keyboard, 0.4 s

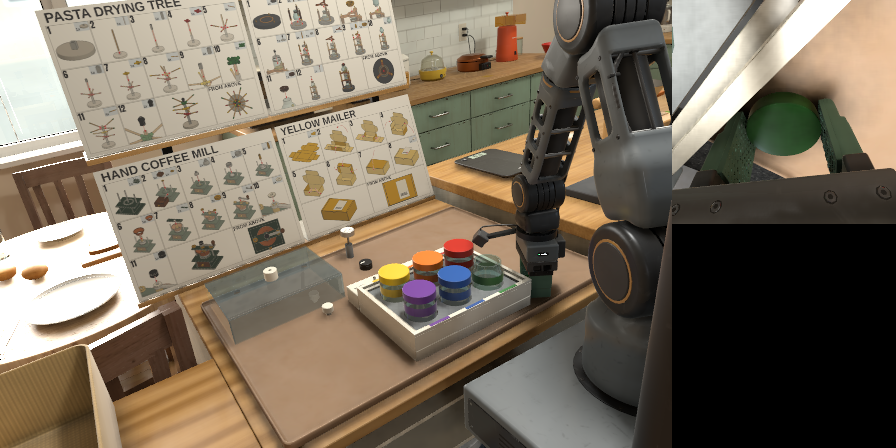R 317 530 804, 1 100 0, 12 0 99, 56. Base. Camera 552, -5 41 91, 99 13 0

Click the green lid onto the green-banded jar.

> a1 r36 s1 x9
